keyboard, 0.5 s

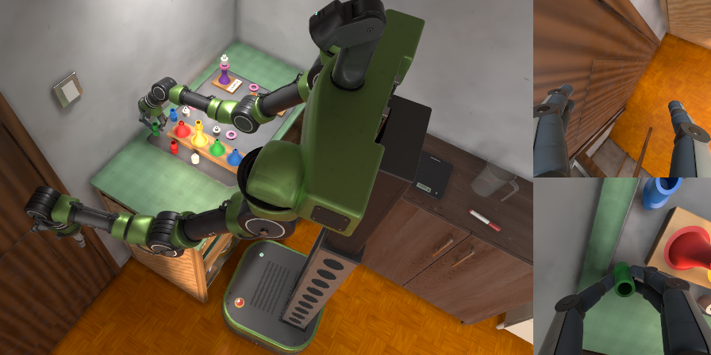R -346 1257 1027, 0 100 0, 100 0 -7, 17, tips 0 -17 145, 12 18 147, -12 18 147. L -552 1180 498, -47 88 9, 86 48 -17, 126, tips 0 75 145, 12 -74 147, -12 -74 147. Base. Camera 1325, 8 84 54, 100 -9 0

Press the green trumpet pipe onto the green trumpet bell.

R> d62 r85 s17 x15
